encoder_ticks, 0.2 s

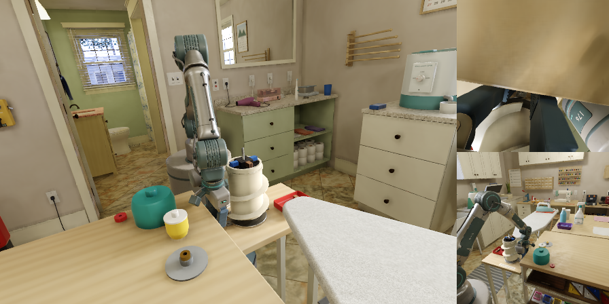R joints 31 37 105 -3 51 -107, 443 -259 37, -21 8 -97, -96 19 22, 23. Torso joints 70. Camera 947 -611 481, -71 62 -34, 68 73 -9
2401,2463,3241,2017,2630,828,23,70

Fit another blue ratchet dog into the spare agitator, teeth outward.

2400,2417,3230,2019,2688,824,13,70
